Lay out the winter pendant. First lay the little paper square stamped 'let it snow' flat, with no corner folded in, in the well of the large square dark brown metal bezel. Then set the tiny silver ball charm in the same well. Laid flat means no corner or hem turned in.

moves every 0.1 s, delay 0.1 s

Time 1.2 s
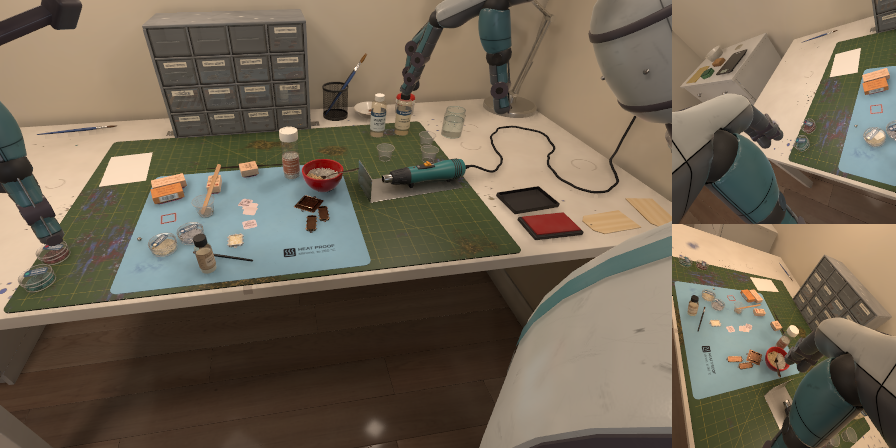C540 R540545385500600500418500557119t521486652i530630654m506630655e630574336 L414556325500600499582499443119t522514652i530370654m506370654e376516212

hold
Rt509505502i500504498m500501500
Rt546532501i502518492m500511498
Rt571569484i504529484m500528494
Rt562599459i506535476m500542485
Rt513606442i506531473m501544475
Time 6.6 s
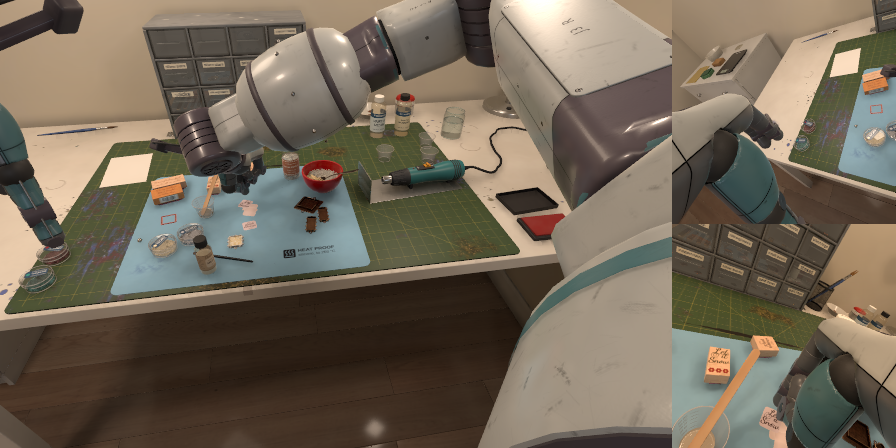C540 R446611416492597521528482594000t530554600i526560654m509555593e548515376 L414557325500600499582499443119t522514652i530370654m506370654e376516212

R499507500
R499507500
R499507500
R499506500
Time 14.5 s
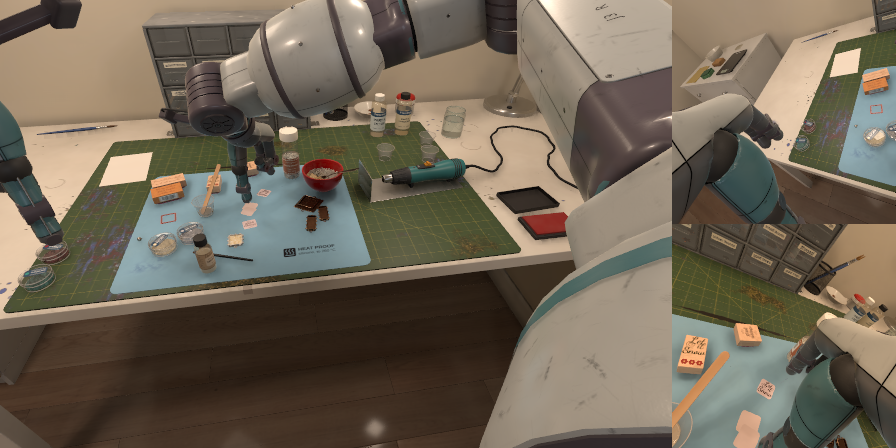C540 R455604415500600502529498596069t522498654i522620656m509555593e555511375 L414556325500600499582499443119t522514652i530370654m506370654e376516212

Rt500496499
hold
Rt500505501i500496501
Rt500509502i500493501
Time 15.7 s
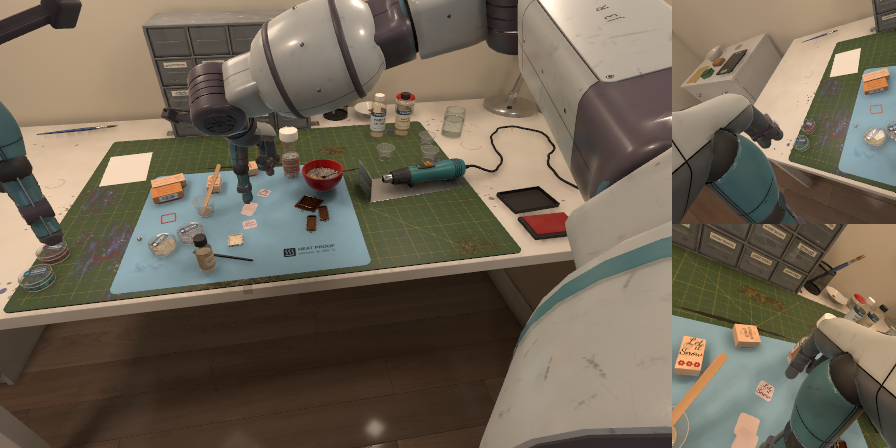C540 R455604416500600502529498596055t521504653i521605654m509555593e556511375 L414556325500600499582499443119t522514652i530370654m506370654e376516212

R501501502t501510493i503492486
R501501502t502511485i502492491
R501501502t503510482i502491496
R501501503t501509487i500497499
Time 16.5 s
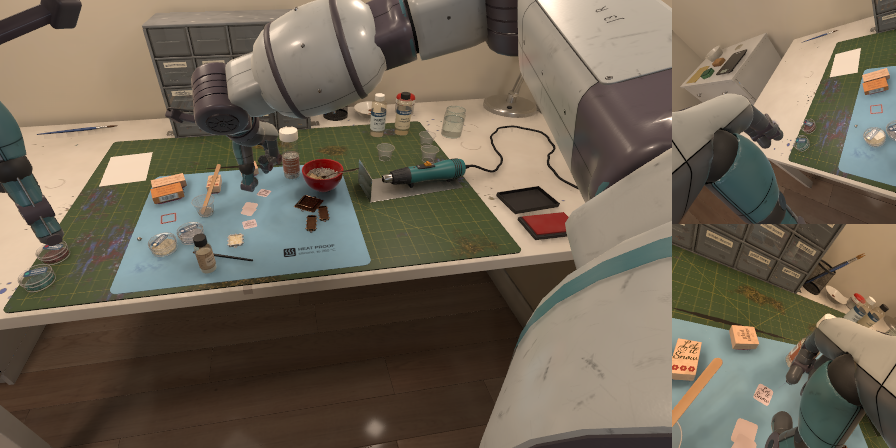C540 R456605418500600502530498596022t524527634i525586635m509555593e556512375 L414556325500600499582499443119t522514652i530370654m506370654e376516212

R501501503500501500500t501502498
R501501503t500502498i499503501
R501501503t501508498i501494498m500500498
R502501503t500501500i500501500m501500500
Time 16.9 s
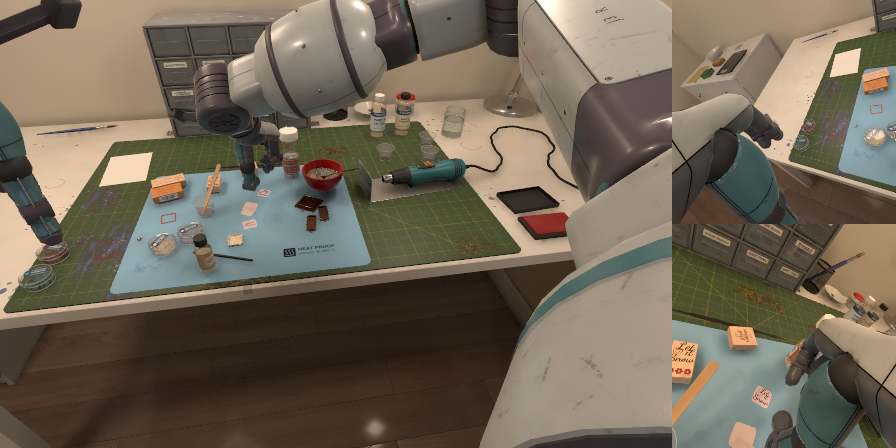C540 R456605419500600502530498595020t524529633i525584635m508555593e556512375 L414556325500600499582499443119t522514652i530370654m506370654e376516212

R502501503t500501500i500501500
Ri500504501m500500501
R501501502
Ri500501500
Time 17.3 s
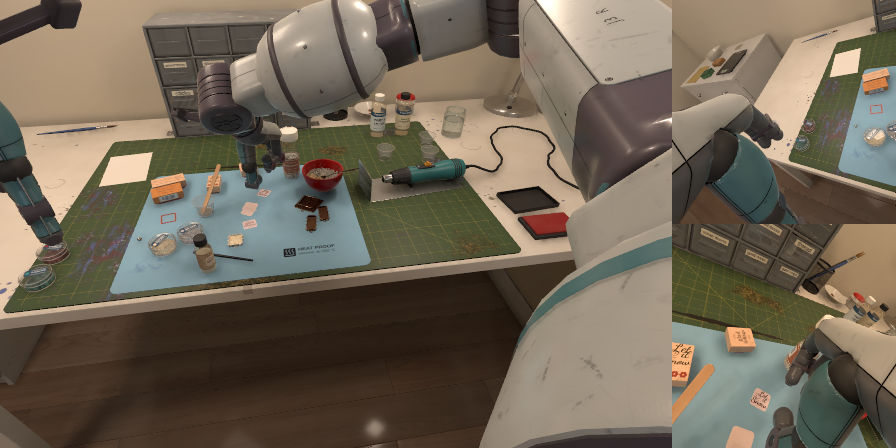C540 R457606420500600502530498595017t524532633i526584635m509554593e556512375 L414556325500600499582499443119t522514652i530370654m506370654e376516212

hold
hold
R498506503
R496514507
R495523510500501500500
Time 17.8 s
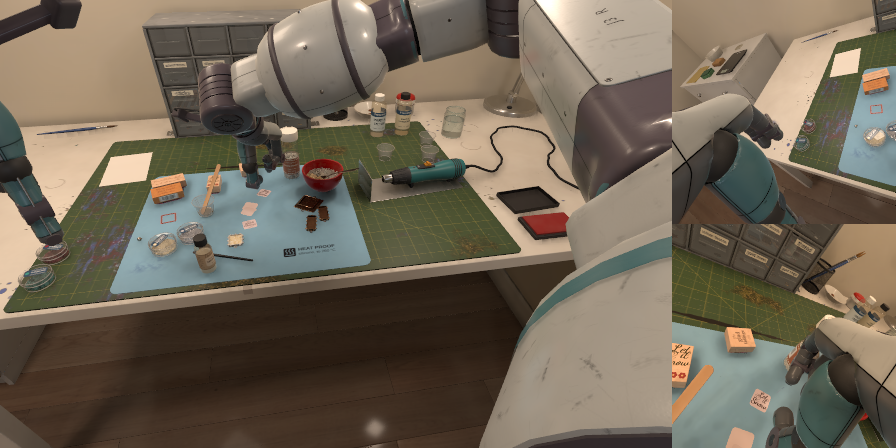C539 R457606421500600502530498595017t524532633i526585635m508554593e556513376 L414556325500600499582499443119t522514652i530370654m506370654e375516212

R495526510
R497521507e492509502
R499514503e495509502
R500508501
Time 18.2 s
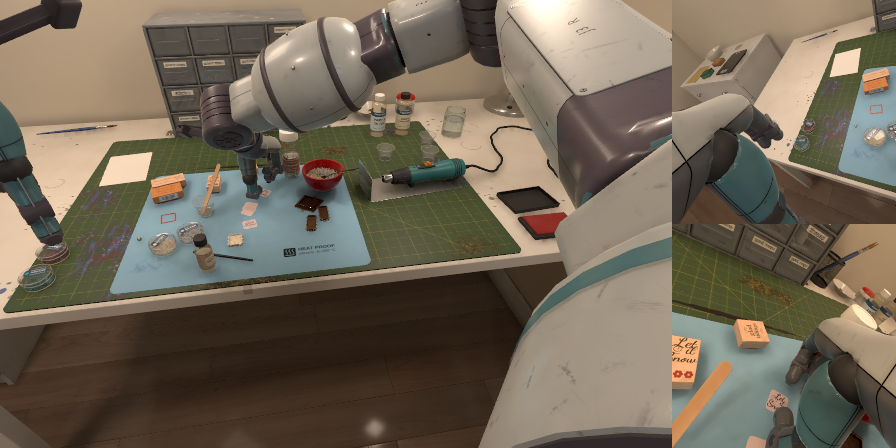C540 R455616424501600501531498595017t524532633i526585635m508554593e551515376 L414556325500600499582499443119t522514652i530370654m506370654e376516212

R500506500
R500506499
R499506500
hold
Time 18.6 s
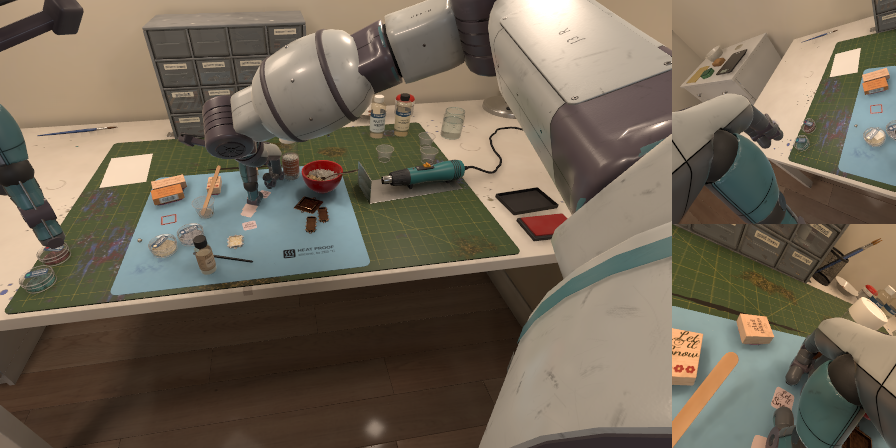C540 R455620425501600502531498595017t524532633i526585634m508554593e549518377 L414557325500600499582499443119t522514652i530370654m506370654e375516212

hold
Rt500499501i499500502
R500504500
Rt501501501
R500506499t500505501i500496501
R499507498500500499500t500505500
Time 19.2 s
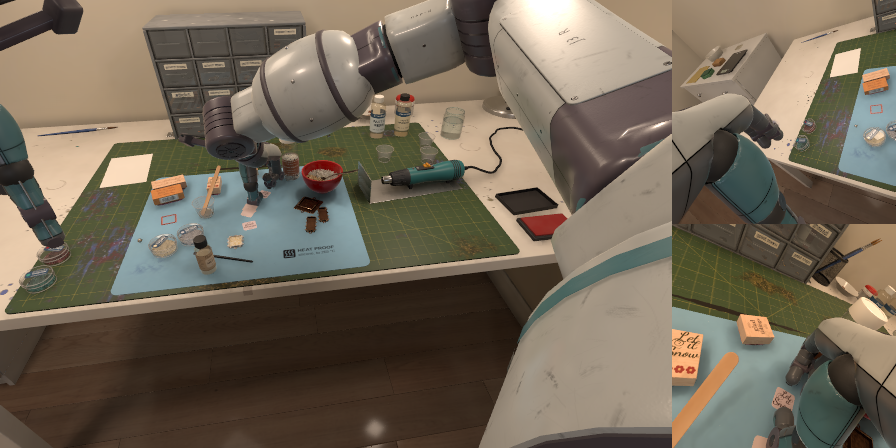C539 R455620425500600502531498595017t524532633i525585635m508554593e549518377 L414557325500600499582499443119t522514652i530370654m506370654e375516212

hold
Ri501495500
hold
Ri501495500
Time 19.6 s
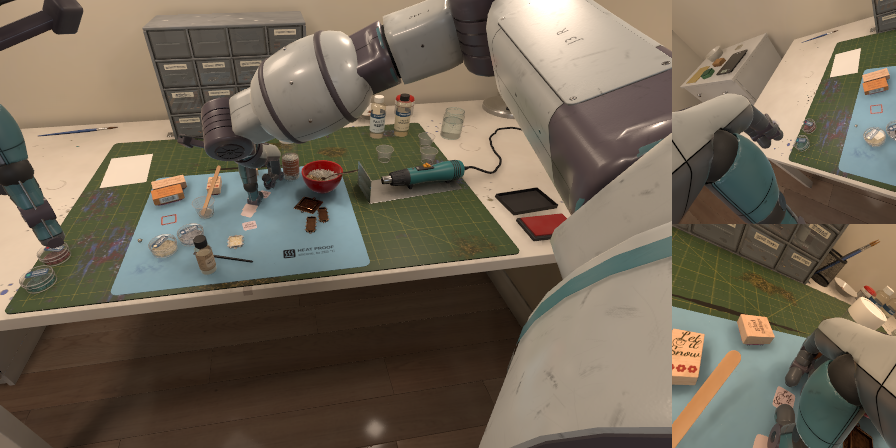C539 R454620425500600503531497595012t524536633i526582635m508554593e549518377 L414556325500600499582499443119t522514652i530370654m506370654e375516212

Rt500502500
hold
Rt501503501i500497501
Rt501500500i500499500
Rt501502499i500497499m500500496
Rt501503499i500496499
Rm500500496
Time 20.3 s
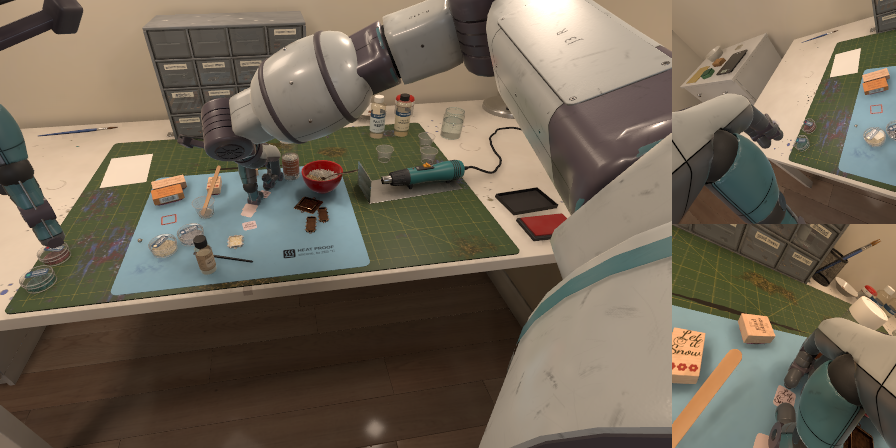C539 R454620425500600503531497595009t524537632i526579634m508555590e549518377 L414556325500600499582499443119t522514652i530370654m506370654e375516212

Rm500500496
Ri500498500m500500496
hold
Rt501503500m500500496
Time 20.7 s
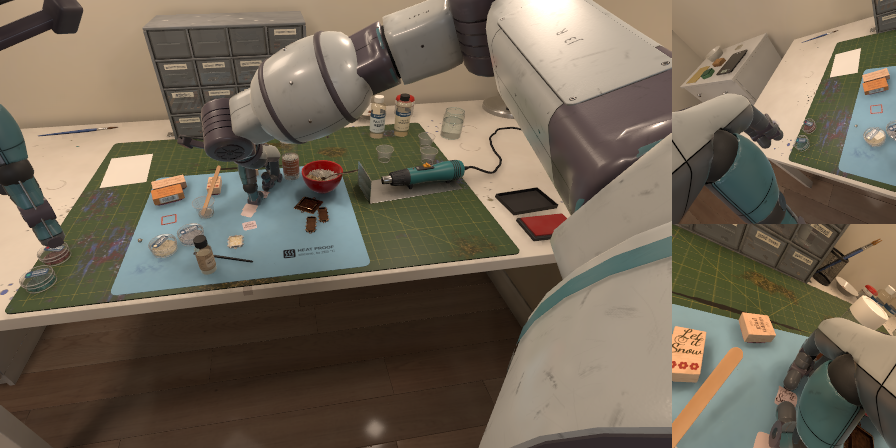C539 R454620425500600502531498595006t524538632i527576633m508555585e549518377 L414556325500600499582499443119t522514652i530370654m506370654e375516212

Ri500498500
Rm500500496
Rt501503500m500500497
Rm500501497
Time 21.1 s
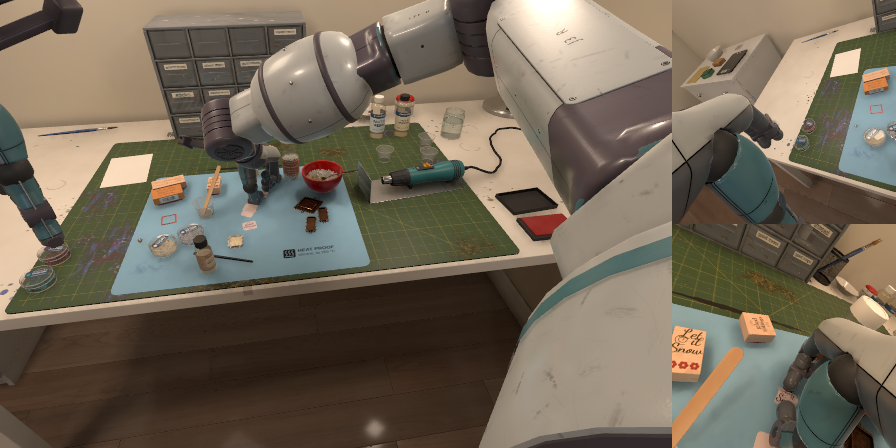C539 R454620425500600502531498595005t524539631i527575633m508555581e549518377 L414556325500600499582499443119t522514652i530370654m506370654e375516212

hold
R501504501i500500501m500501500
R501501501t500498501i499504501m500499505
R501498501499500500500t500493503i499509502m500500507
R501496501499499500500t500491504i499510502m500498510
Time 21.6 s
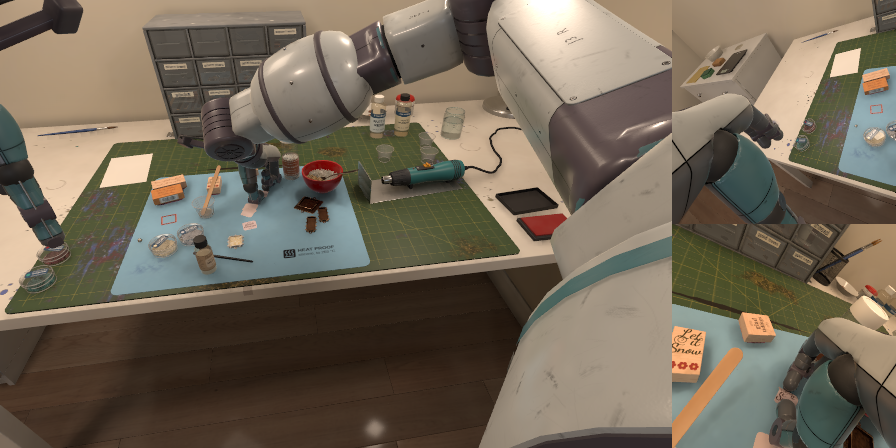C539 R455620425501600502531498595005t524540632i527576634m508555582e549518377 L414557325500600499582499443119t522514652i530370654m506370654e375516212

R500494500500493500500t500491503i499509501m500499509
R500492500500482500500t500496499i499503500m500500507
R501492501500470500500t500499498
R501494502500457501500
